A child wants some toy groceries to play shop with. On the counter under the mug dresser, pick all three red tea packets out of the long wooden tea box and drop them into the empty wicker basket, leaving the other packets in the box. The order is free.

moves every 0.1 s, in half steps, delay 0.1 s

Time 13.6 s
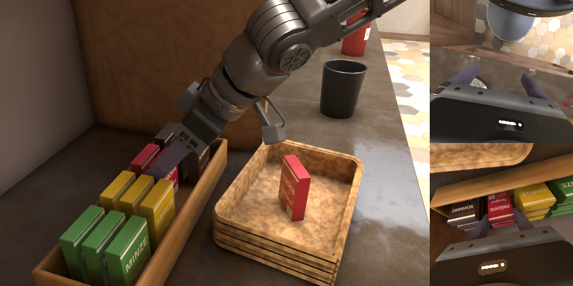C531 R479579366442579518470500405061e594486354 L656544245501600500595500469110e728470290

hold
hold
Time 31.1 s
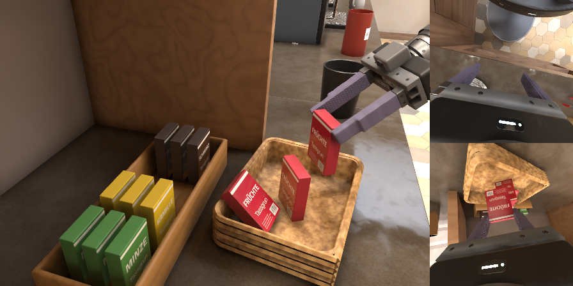C531 R542564369421559484520500402061e670483373 L656544245500600500595500469110e727470290

hold
hold
R500498500
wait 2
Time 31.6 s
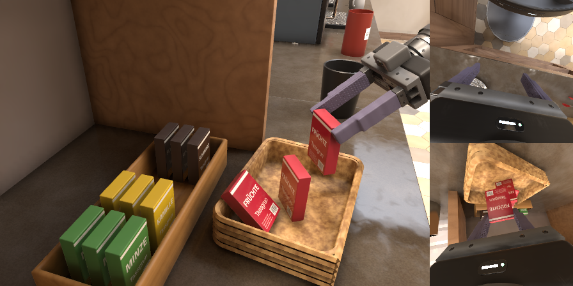C531 R541563369421559484520500402061e669483373 L656544245500600500595500469110e727470290

R500518500
R498540499500498500500
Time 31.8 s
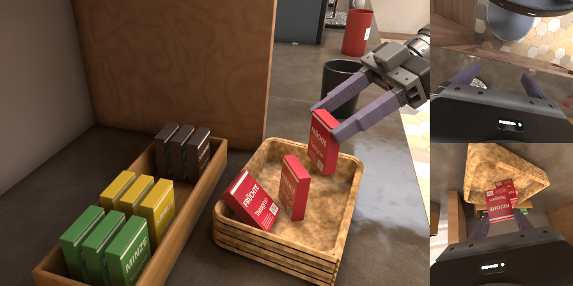C531 R541564369421559484520500402061e669484375 L656544245500600500595500469110e727470290

R498554499
R500560500
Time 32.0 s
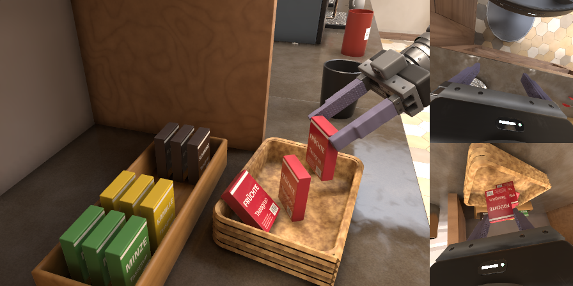C531 R541568369421559483521500402061e668485378 L656544245500600500595500469110e727470290

R501548498
R501530498500500500513
